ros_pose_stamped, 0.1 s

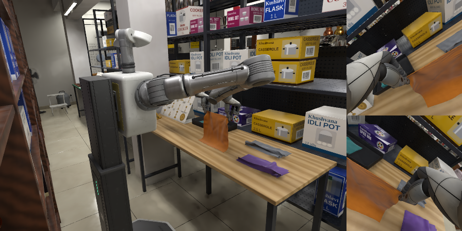R 599 -147 197, -1 5 -100, 100 -1 -1, 0, tips 17 40 135, 19 53 135, 7 48 68, -11 47 60. L 605 79 196, 0 -5 -100, -100 0 0, 0, tips 17 -43 135, 18 -54 135, 7 -49 68, -11 -47 60. Base. Camera -340 -1016 597, 51 82 -28, 84 -54 -6
right_pose: {position: {x: 0.5988, y: -0.1467, z: 0.1968}, orientation: {x: -0.709, y: -0.704, z: -0.015, w: 0.021}}
right_gripper: {position: 0.0000}
right_thumb: {thumb_x: 0.0167, thumb_y: 0.0403, thumb_z: 0.1353}
right_index: {index_x: 0.0189, index_y: 0.0532, index_z: 0.1351}
right_middle: {middle_x: 0.0071, middle_y: 0.0483, middle_z: 0.0675}
right_ring: {ring_x: -0.0107, ring_y: 0.0469, ring_z: 0.0604}
left_pose: {position: {x: 0.6046, y: 0.0785, z: 0.1959}, orientation: {x: 0.705, y: -0.709, z: 0.017, w: 0.018}}
left_gripper: {position: 0.0000}
left_thumb: {thumb_x: 0.0172, thumb_y: -0.0430, thumb_z: 0.1353}
left_index: {index_x: 0.0182, index_y: -0.0538, index_z: 0.1352}
left_middle: {middle_x: 0.0072, middle_y: -0.0486, middle_z: 0.0679}
left_ring: {ring_x: -0.0107, ring_y: -0.0467, ring_z: 0.0604}
base: {forward: 0.0000, left: 0.0000, turn_left: 0.000}

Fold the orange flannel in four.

right_pose: {position: {x: 0.6159, y: -0.1467, z: 0.1829}, orientation: {x: -0.709, y: -0.705, z: -0.017, w: 0.020}}
right_thumb: {thumb_x: 0.0198, thumb_y: 0.0682, thumb_z: 0.1242}
right_index: {index_x: 0.0225, index_y: 0.0289, index_z: 0.1231}
right_middle: {middle_x: 0.0071, middle_y: 0.0483, middle_z: 0.0674}
left_pose: {position: {x: 0.6211, y: 0.0793, z: 0.1820}, orientation: {x: 0.705, y: -0.709, z: 0.020, w: 0.017}}
left_thumb: {thumb_x: 0.0203, thumb_y: -0.0698, thumb_z: 0.1239}
left_index: {index_x: 0.0228, index_y: -0.0298, index_z: 0.1233}
left_middle: {middle_x: 0.0071, middle_y: -0.0481, middle_z: 0.0683}
left_ring: {ring_x: -0.0107, ring_y: -0.0461, ring_z: 0.0605}
base: {forward: 0.0002, left: 0.0000, turn_left: 0.000}
